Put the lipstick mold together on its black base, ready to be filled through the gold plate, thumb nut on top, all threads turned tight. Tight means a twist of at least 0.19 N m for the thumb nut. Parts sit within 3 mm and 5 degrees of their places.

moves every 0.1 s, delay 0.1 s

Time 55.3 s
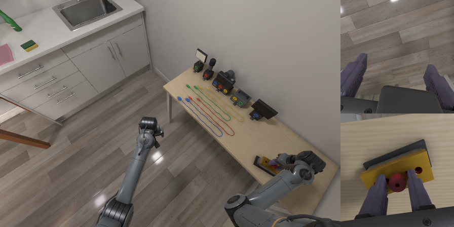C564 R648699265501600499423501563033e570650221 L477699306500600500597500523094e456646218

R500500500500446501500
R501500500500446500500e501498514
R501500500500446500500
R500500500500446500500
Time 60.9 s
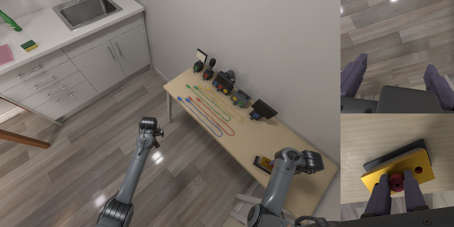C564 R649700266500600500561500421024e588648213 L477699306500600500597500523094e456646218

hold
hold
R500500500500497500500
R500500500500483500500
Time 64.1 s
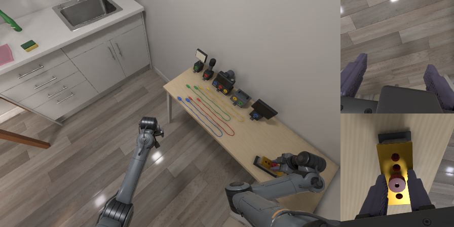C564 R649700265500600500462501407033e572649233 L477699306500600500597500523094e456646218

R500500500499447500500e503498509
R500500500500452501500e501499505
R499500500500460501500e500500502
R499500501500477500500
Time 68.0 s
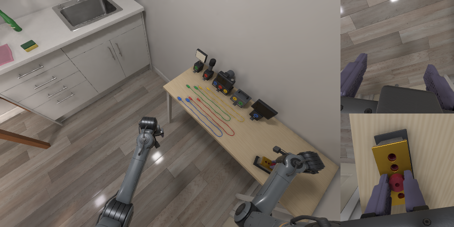C564 R648700266500600500566500575023e578650214 L477699306500600500597500523094e456646218

R500500500500558500500
R500500500500558500500
R500500500500558500500
R500500500500557500500e511497498
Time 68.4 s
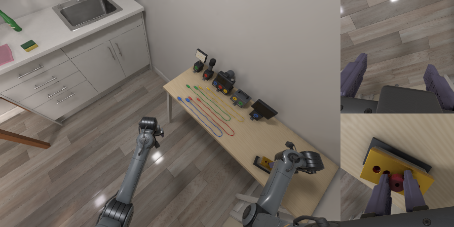C564 R649700266500600500600500495023e585649213 L477699306500600500597500523094e456646218

R500500500500556500500e504499499
R500500500500552500500e500500500
R500500500500543500510
R500500500500525500500
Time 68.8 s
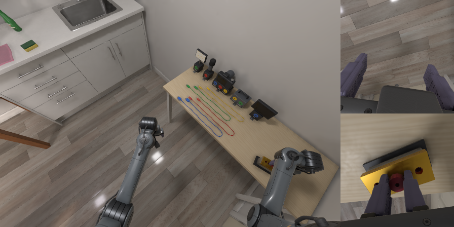C564 R649700266500600500563500422023e588648213 L477699306500600500597500523094e456646218

R500500500500508500500
hold
R500500500500497500500
R500500500500483500500
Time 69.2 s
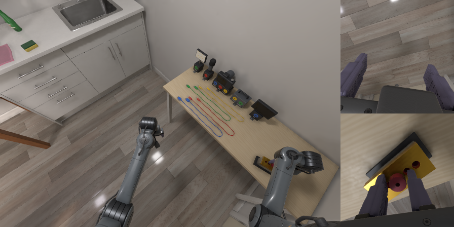C564 R649700266500600500544500410033e589648213 L477699306500600500597500523094e456646218

R500500500500466500500
R500500500500455500500
R499500500500449500500
R499500500500446500500
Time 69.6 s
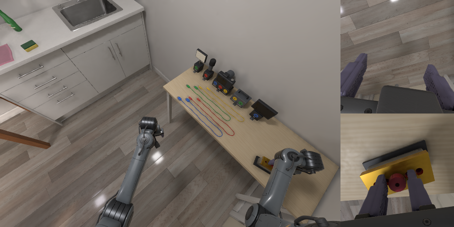C564 R649700266500600500579500438033e586649213 L477699306500600500597500523094e456646218

R500500500500446500500
R500500500500446500500
R500499500500446500500
R499500500500446500500
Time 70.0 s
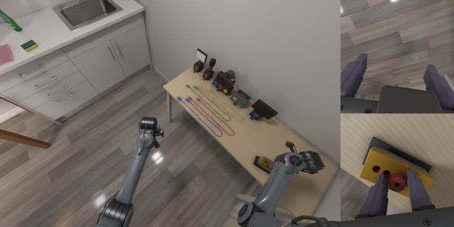C564 R649700266500600499599500517033e580650214 L477699306500600500597500523094e456646218

R500500500500446500500
R500500499500446500500
R500500499500447500500
R500500500500447500500
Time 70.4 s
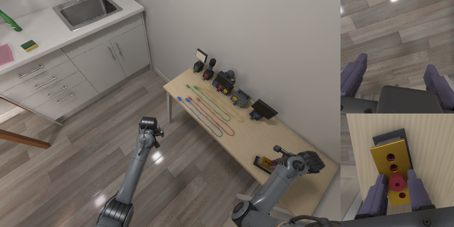C564 R648700266500600499554501584033e575650215 L477699306500600500597500523094e456646218

R500500500500446500500
R500500500500446500500
R500500499500446500500
R500500500500446500500
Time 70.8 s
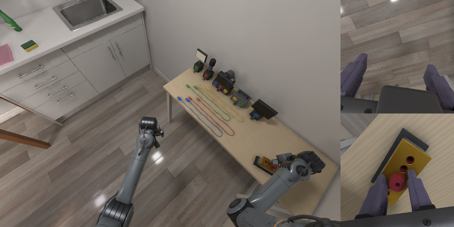C564 R648700265500600500474501597033e571650218 L477699306500600500597500523094e456646218

R501500500500446500500
R501500500500447500500
R500500500499447500500e499499514
R500500500499446500500
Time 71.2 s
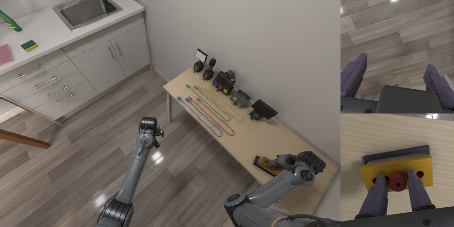C564 R649700265500600500416500555033e569650222 L477699306500600500597500523094e456646218

R501500500500446500500
R501500500500446500500
R500500500500446500500
R500500500500446500500
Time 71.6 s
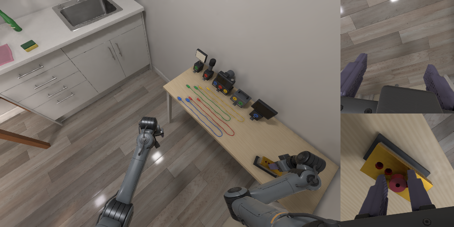C564 R649700265500600500403500475033e570650228 L477699306500600500597500523094e456646218

R500500501499446500500
R500500500499446500500
R500500500500446500500
R500500501500447500500
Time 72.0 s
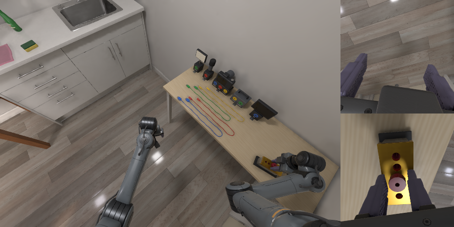C564 R649700265500600500463500407033e572649234 L477699306500600500597500523094e456646218

R500499501500448500500e503499506
R500500500500452500500
R499501499499460500500e500500500
R500500500499477500500
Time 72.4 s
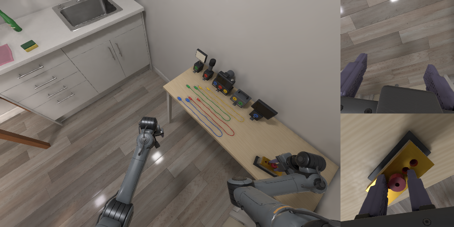C564 R649700266500600500540500409033e573648238 L477699306500600500597500523094e456646218

R500500500500492500500
hold
hold
R500500500500500500492
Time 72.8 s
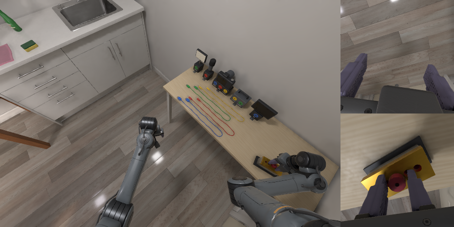C564 R649700266500600500559500419033e573648238 L477699306500600500597500523094e456646218

hold
R500500500500500500492
R500500500500501500492
hold
hold
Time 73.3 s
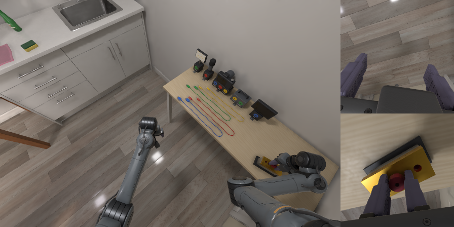C564 R649700266500600500558500419025e573648238 L477699306500600500597500523094e456646218

R500500500500500500492
hold
R500500500500502500500
R500500499500517500500
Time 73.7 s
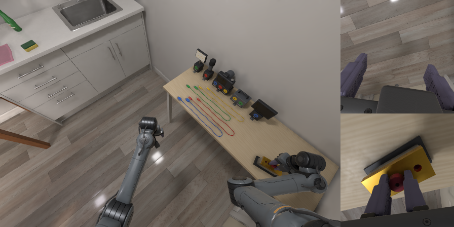C564 R649700266500600500558500419023e573648238 L477699306500600500597500523094e456646218

R500500499500534500492
R500500499500546500500
R500500499500552500500
R500500499500554500500
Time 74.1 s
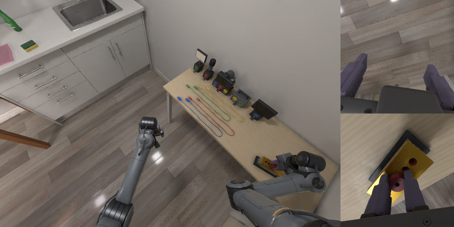C564 R649700266500600500516500401023e572649234 L477699306500600500597500523094e456646218

R500500499500552500500
R500500499500539500500
R500500500500525500500
R500500500500519500500
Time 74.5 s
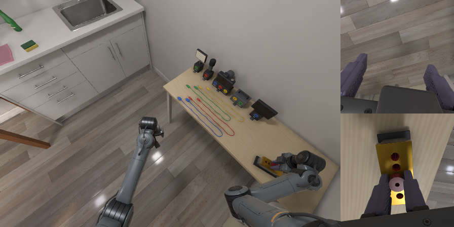C564 R649700265500600499446500416023e570650229 L477699306500600500597500523094e456646218

R500500500500518500500
R500500500500518500500
R500500500500520500500
R500500500500533500500
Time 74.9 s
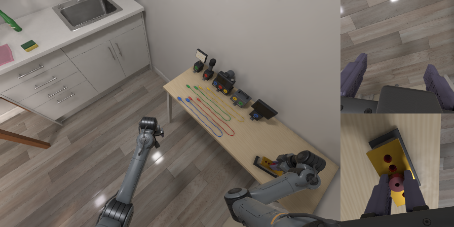C564 R649700265500600499424499435023e570650227 L477699306500600500597500523094e456646218

R500500499501544500500
R500500500500537500500
R500500500500525500500
R500500500500519500500
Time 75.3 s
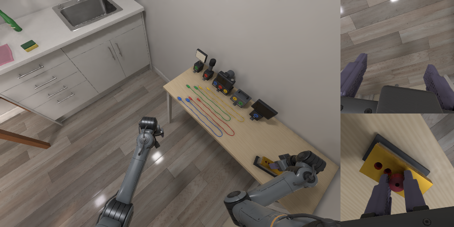C564 R649700265499600499401499483023e570650224 L477699306500600500597500523094e456646218

R500500500500518500500
R500500500500518500500
R500500500500520500500
R500500500500533500500
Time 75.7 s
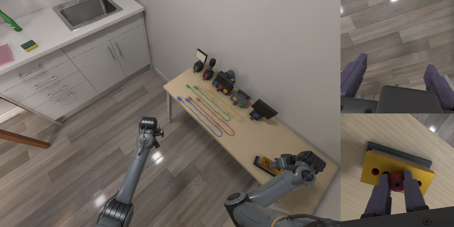C564 R648700265499600500401499513023e570650222 L477699306500600500597500523094e456646218

R500500500500547500500
R500500500500553500500
R500500500500554500500
R500500500500554500500
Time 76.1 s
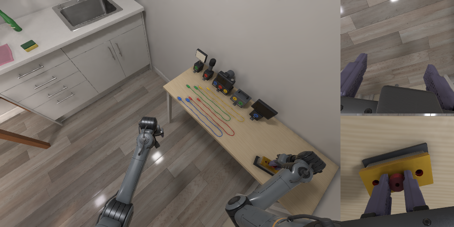C564 R648700265499600500429500570023e571650219 L477699306500600500597500523094e456646218

R500500500500552500500
R500500500500539500500
R500501500500525500500
R500501500500519500500
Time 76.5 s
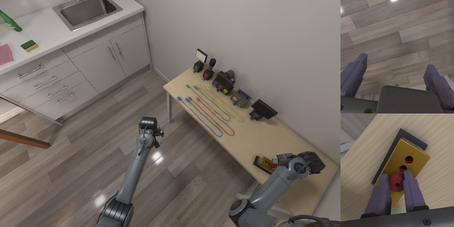C564 R648700266500600500494500600023e573650217 L477699306500600500597500523094e456646218

R500501500500518500500
R500501500500518500500
R500501500500520500500
R500502500500533500500
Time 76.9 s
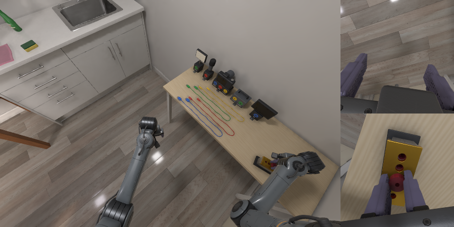C564 R648700266500600500523500597023e575650216 L477699306500600500597500523094e456646218

R500502500500547500500
R500503500500553500500
R500503500500554500500
R500503500500554500500
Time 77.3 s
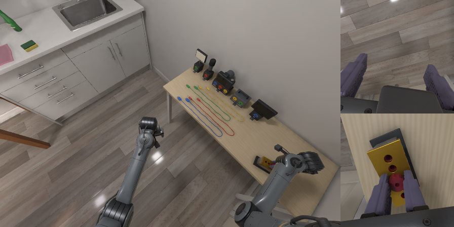C564 R648700266500600500577500564023e579650214 L477699306500600500597500523094e456646218

R500504500500555500500
R500504500500555500500
R500504500500553500500
R500504500500548500500e507499502
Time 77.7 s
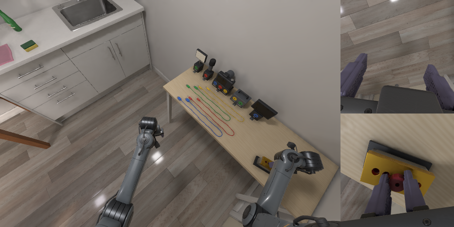C564 R649700266500600500599500485023e585649213 L477699306500600500597500523094e456646218

R500504500500541500500e499500503
R500503500500525500500e496501503
R500500500500495500500e500500500
hold
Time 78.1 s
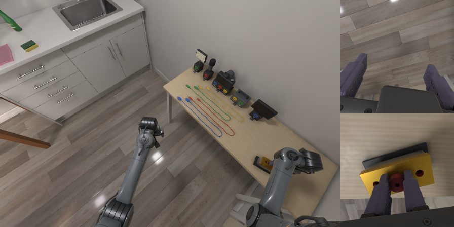C564 R649700266500600500575500434023e587648213 L477699306500600500597500523094e456646218

hold
hold
hold
R500502500500504500500
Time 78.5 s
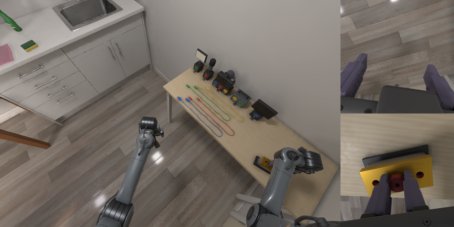C564 R649700266500600500581500442023e587648213 L477699306500600500597500523094e456646218

R500503500500509500500
R500503500500517500500e498501502
R500504500500523500500
R500504500500525500500e496501503
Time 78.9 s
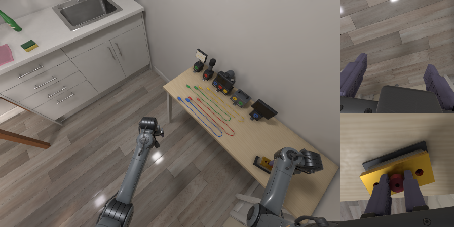C564 R649700266500600500570500428023e588648213 L477699306500600500597500523094e456646218

R499504499500524500500e495501503
R499504499500520500500
R499504500500514500500
R499504500500508500500
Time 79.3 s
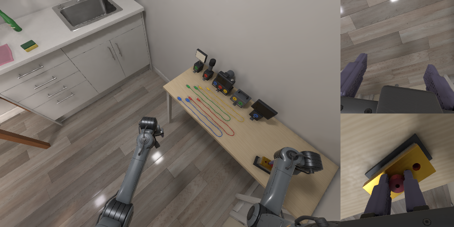C564 R649701266500600500545500411024e588648213 L477699306500600500597500523094e456646218

hold
hold
R499500500500500500500
hold
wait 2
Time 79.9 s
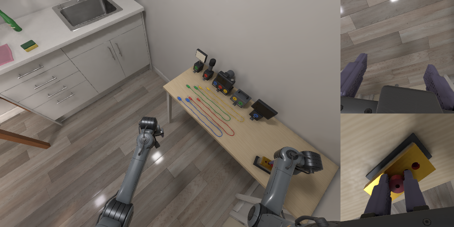C564 R649701266500600500541500409024e588648213 L477699306500600500597500523094e456646218

R499500500500499500512
hold
hold
hold
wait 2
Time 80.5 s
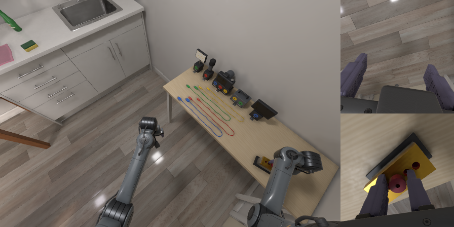C564 R649701266500600500542500409036e588648213 L477699306500600500597500523094e456646218

R501500500500500500540
R500499500500501500540
R499493500500501500540
R500481500500501500530e508497486
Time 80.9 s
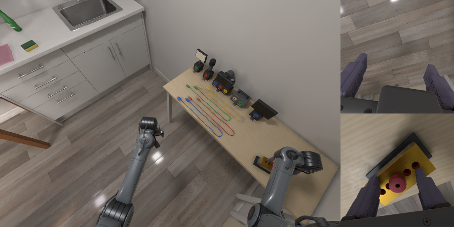C564 R649701266500600500542500409064e588648213 L477699306500600500597500523094e456646218

R500471498
R495466497
R490467494
R483476490e496496478
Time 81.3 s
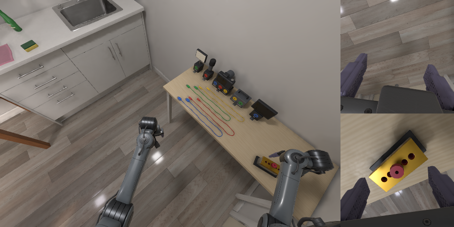C564 R648691265501600500541499409094e595645204 L477699306500600500597500523094e456646218

R481486488e480502484
R484495491e484502490
R492498496
hold
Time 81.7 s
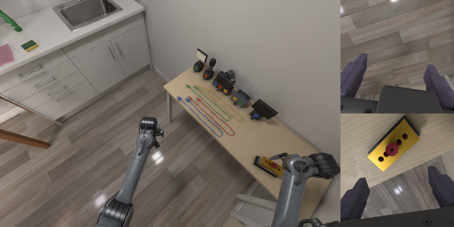C564 R641682261500600500541500409094e591644196 L477699306500600500597500523094e456646218

hold
hold
hold
hold
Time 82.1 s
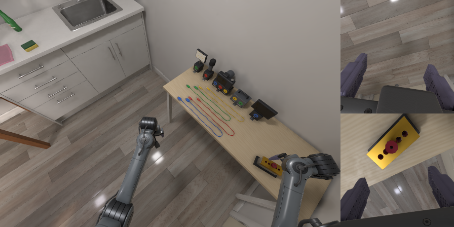C564 R640681261500600500541500409094e591644195 L477699306500600500597500523094e456646218

hold
hold
hold
hold
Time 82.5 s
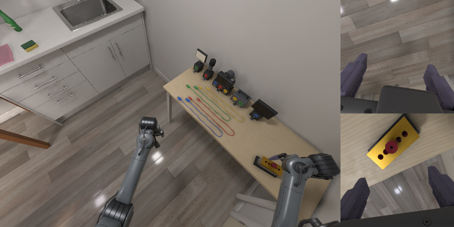C564 R640681261500600500541500409094e591644195 L477699306500600500597500523094e456646218

hold
hold
hold
hold
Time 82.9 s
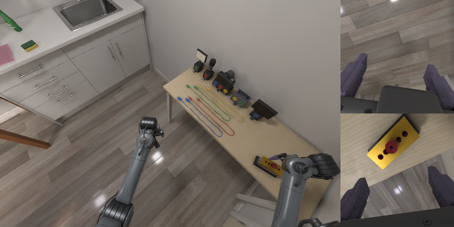C564 R640681261500600500541500409094e591644195 L477699306500600500597500523094e456646218

done
